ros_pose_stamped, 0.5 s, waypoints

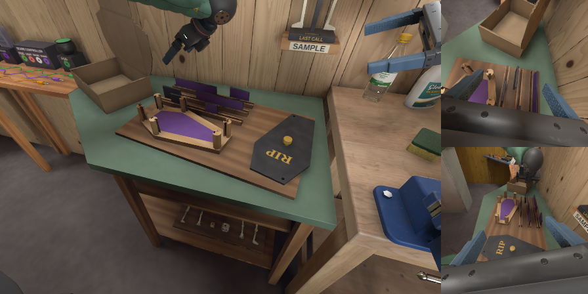R 614 -186 261, 20 90 -38, 96 -9 28, 110. L 794 289 151, 19 70 -69, 96 -28 -2, 110. Camera 142 15 399, 71 15 -69, 20 -98 0
right_pose: {position: {x: 0.6139, y: -0.1863, z: 0.2605}, orientation: {x: -0.560, y: -0.615, z: -0.480, w: 0.278}}
right_gripper: {position: 0.1100}
left_pose: {position: {x: 0.7938, y: 0.2888, z: 0.1513}, orientation: {x: -0.737, y: -0.550, z: -0.309, w: 0.242}}
left_gripper: {position: 0.1100}

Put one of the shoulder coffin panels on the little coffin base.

right_pose: {position: {x: 0.6141, y: -0.1865, z: 0.2601}, orientation: {x: -0.560, y: -0.615, z: -0.480, w: 0.277}}
left_pose: {position: {x: 0.7948, y: 0.2975, z: 0.1547}, orientation: {x: -0.726, y: -0.558, z: -0.318, w: 0.246}}
